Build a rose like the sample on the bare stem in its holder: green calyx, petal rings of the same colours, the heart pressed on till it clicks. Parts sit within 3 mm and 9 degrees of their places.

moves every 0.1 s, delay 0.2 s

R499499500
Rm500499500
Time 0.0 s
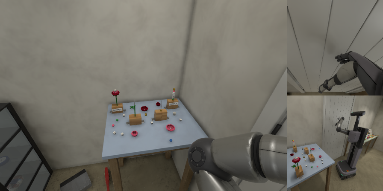C530 R599556268507587549596508472081t513490603i518589604m503590605r489590602e534564293

Ri498500500m500484499r500491501
Ri496500500m500463488r500464495
Ri496500500m501453468r502447473
Ri497500500m502465463r502457456
Rm501485473r502481464
Rr501496482
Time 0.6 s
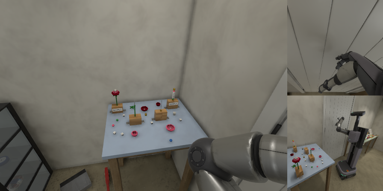C530 R599556268507587549596508472062t513490603i514589604m504540577r491536577e534564293

Rm500499495r500499494
Rm500500496r500500495
B503501504
Rr500501498 B509503513
B519505527
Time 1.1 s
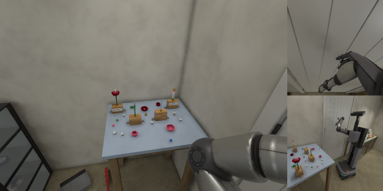C530 R599556268507587549596508472061t513489603i513589604m505537563r491533556e534564294

B528508540
B537511552
B543514562
B548516570
B551517575
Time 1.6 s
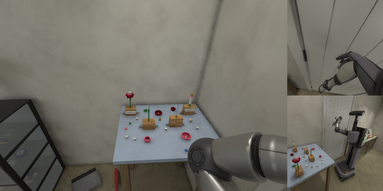C529 R599556268507587549596508472061t513489603i513589604m505537562r491534556e533564294

B553518577
B553518577
B551518574
B547516569
B542514562
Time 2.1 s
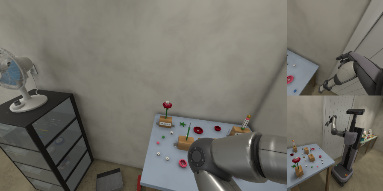C530 R599556268507587549596508472061t513489603i513589604m505537562r491534556e533564293

B536511552
B528508540
B519506527
B509503514
hold
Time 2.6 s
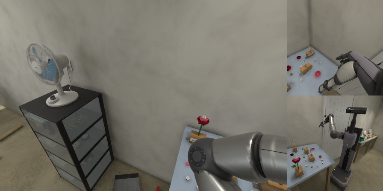C530 R599556268507587549596508472061t513489603i513589604m505537562r491534556e534564292

hold
hold
hold
hold
hold
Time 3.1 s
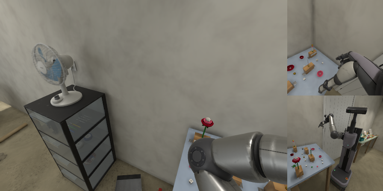C530 R599556268507587549596508472061t513489603i513589604m505537562r491534556e534564294

hold
R503502493501498500500t500505501i500495501
R508504487502496500500t500510499i500489497
R516509476503492499500t500512495i500486491e512472492
R523514467505489499500t500513489i500487487e517459486
R530521458507485497500t500511488i500490490e523444477
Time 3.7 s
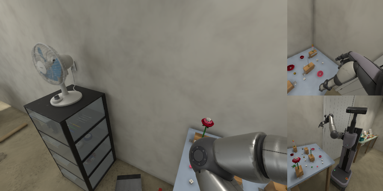C530 R600557266506586550596508475049t513497604i513579603m505537562r491534556e536561293

R536528453508483496500t501511491i501490495e533435465
R540537454510482494500t501511496i501492499e544435456
R542544460512482493500t500505498i501495498r500500499e556445450
R541552471514483491500i500498500r501500500
R539558483516485489500t500501500r501500500
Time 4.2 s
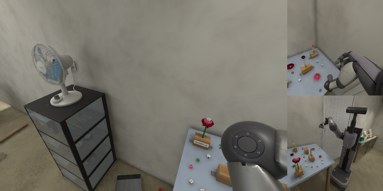C530 R613567250498580559600506496022t514515591i514562592m505537562r491534556e550538280

R534562499517488486500t500502500r500500501
R528563514517491485500i500496499r499500500
R522561528516494484500t501511497i502488496m501500498r499500498
R516558538515496484500t500501500i500501500m501500500r499500500
R511553548514499485500i499504501m500500501r500500501
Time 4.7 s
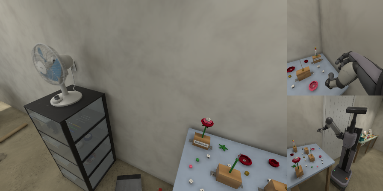C530 R627589248496566575598489514018t513518590i514559591m505537562r492534555e572533264

R507548555512501485500e522517497
R504538561509503487500
R500528566505505489500
R497512570501506493500
R493498572496507497500
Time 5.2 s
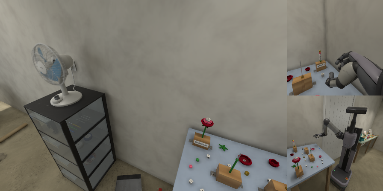C530 R632608267507552585594467512017t513519590i514560591m505537562r491534556e579538262

R490483571491507502500
R487473570488506506500
R485469568485504510500e424471507
R485469568483501513500e434476500
R485476567481498515500
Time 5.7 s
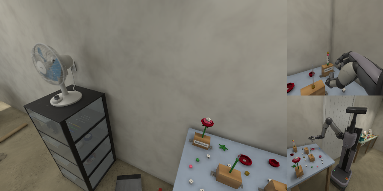C530 R630606295515558580594467507018t513519590i514560591m505537562r491534556e558529269

R486484566481494515500
R487495564481491513500
R487504562482487512500
R487513560484484509500
R486520558486481507500
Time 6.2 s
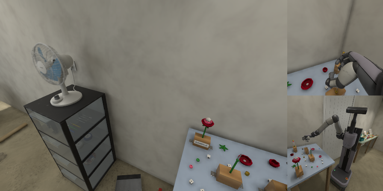C530 R624600321496577563598490518018t513519590i514560591m505537562r491534556e554523262

R485528554488479504500
R485534550490478501500
R483543545492477499500
R482550541494477498500
R482552535496478497500
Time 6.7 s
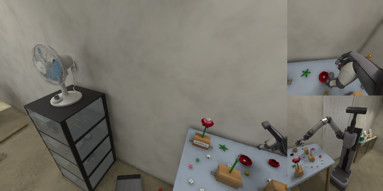C530 R617611343476586544590503544018t513519590i514560591m505537562r491534556e584536254

R484549529498481497500
R487541522499485497500
R490533516500490497500
R493523511500494498500
R495515508
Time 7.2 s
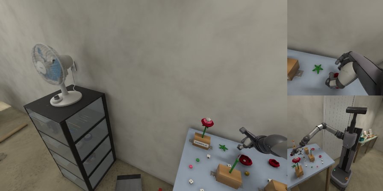C530 R611629355469589532575502566018t513519590i514560591m505537562r491534556e592555262

R496508505500498500500
R498504503
hold
hold
hold
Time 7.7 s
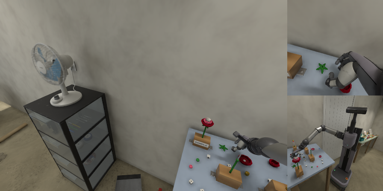C530 R610634358469590531573502569018t513519590i514560591m505537562r491534556e592559264

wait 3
R498498499
hold
R498498499
hold
hold
R499501503500498499500
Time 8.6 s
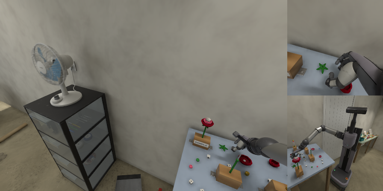C530 R610634358468590531573502569018t513519590i514560591m505537562r491534556e592559264

R500503507500495499500
R501508513500492499500
R502513516501490499500
R502516516501491499500
R500516513501493499500
R499513509
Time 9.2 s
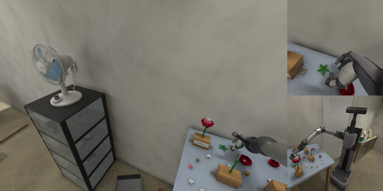C530 R610637362467590528566501575018t513519590i514560591m505537562r491534556e594569265

R497509506
R497505503500499500500
R498502502
hold
hold
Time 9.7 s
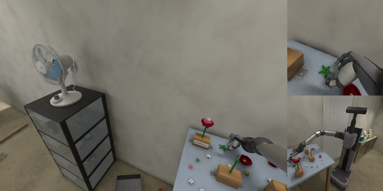C530 R610642365466590527563500578018t513519590i514560591m505537562r491534556e593574268

hold
hold
R496501502500498499500
R493504504500497499500
R490510507500495499500
R488515508501495500500
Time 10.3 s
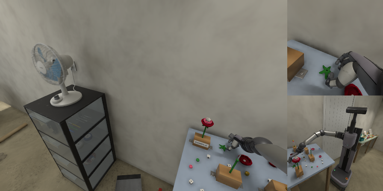C530 R609643366466590526562500579018t513519590i514560591m505537562r491534556e593575268

R490517506501495500500
R493517504
R496514502
R497511501t501504500i501496500
R498507500t501505500
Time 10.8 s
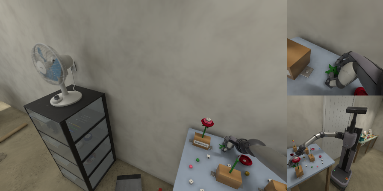C530 R606649368465590525557500582018t513519590i514560591m505537562r491534556e591582271

R499503500i501496500
R499501499i500496500
R499500499i500496500
Ri500498500
Rt500499499m500500499r500500499
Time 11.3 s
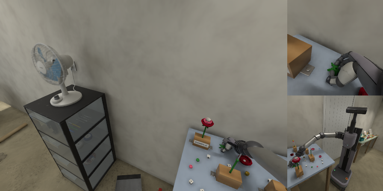C530 R606651369465590525557499582010t514523590i515555591m505537562r491534556e590583271

Rt500502499i501497499m500500497r500500497
Ri500497499
Rt500503499i500497499m500500497
Rt500503499i500496499m500500497r500500498e502505498
Rr500500498
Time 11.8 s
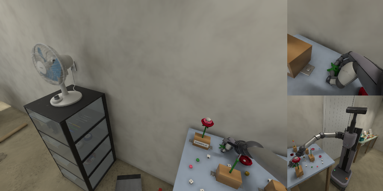C530 R606651369465590525557499582010t515523590i515554591m505537559r491534553e590583271

Rm500500497r500500498e504511495
hold
R499496499r500501498
R499492499
R498484497
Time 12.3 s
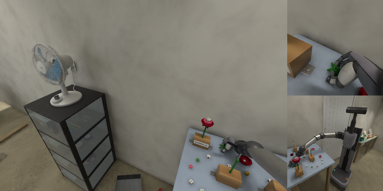C530 R606651369465590525557500582010t515523590i515554592m505537556r491534550e591586270

R497475495499501500500
R493465488499502500500t500504499i501496499r500501499e513471483
R489458481500503500500i500497499m500500499e516461475
R485452472500505500500t500500501i500500501m500500504r500499503e519457466
R487460474t500502501i500497501m500500507r500498507
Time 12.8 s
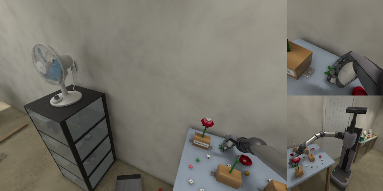C530 R604641366465590525558500581004t515527589i515549590m505537555r491536549e595577266

R491474482500503500500t500503501i500497501
R495489491t500504500i501496500
Rt500504500i501495500
Rt500504500
Rt500504500i500497500
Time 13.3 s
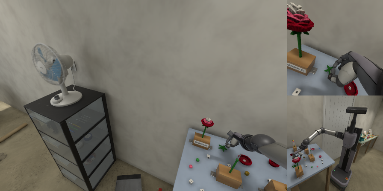C530 R602632360466590526561500579000t515530590i516545592m505537562r491534556e599569258

Rt500504500
Rt500497500i499506500
Rt499489500i498514500
Rt499480500i497522500
Rt499478504i498520505
Rt500483509i498523512
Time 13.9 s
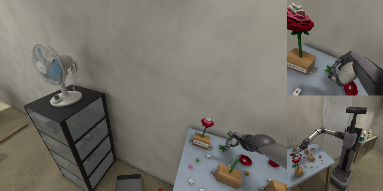C530 R601632360466590526561500579006t514527591i515553592m505537562r491534556e599569258

Rt499481512i499525510
Rt499480508i500518505
Rt501484503
Rt500492500
hold
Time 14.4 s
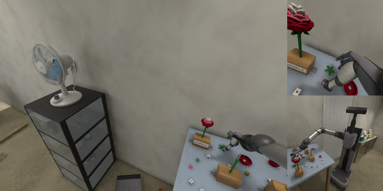C530 R601632360466590526561500579056t513494604i512589604m505537562r491534556e599569258

R500499500t499507501i500496501
R504502502499499499500t499510498i500490499
R509506505499498498500t499512493i500489496
R516513509498496497500t500512488i500486487
R520520512498495496500t500511488i500489488
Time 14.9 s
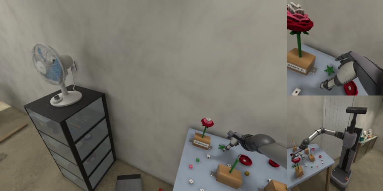C530 R603632360467591526561500579045t513500602i513579603m505537562r491534556e598569259

R519522512498495497500t501512493i501490492
R513522511i500498500
R507517508499498499500t500504499i500496499m500500499r500500499
R502511505i500496499m500500501r501500500
R500506503t500502500i501495499m500500501
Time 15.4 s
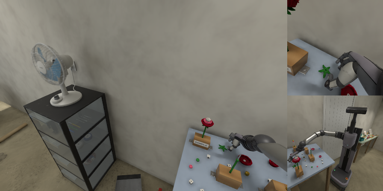C530 R609640364468592521556500583024t513515591i513566593m505537562r491534555e595578265

hold
hold
R499500500t500499499i500498499m500500499r499500500
Rt500502499i500496499m500500497r499500498
Rt500498500i500499500m500499500r499500500
R499499499t500502500i500498500m500499500r500500499
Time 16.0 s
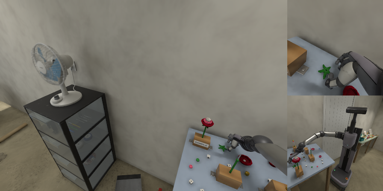C530 R609642365468593521556500583019t513517590i514560591m505537562r492533555e594579267

Rt501501500i500502500m500500501r500500501
R499499499i500502500
R496501501500499499500
R492504503500498498500
R489510505499497498500
R487515506499497498500
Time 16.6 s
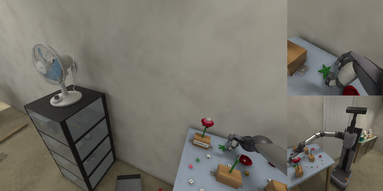C530 R609643366469593521556500583018t514519590i514560591m505537562r491534555e594579267

R489517505
R492517503
R495514501
R498510500
R499507500
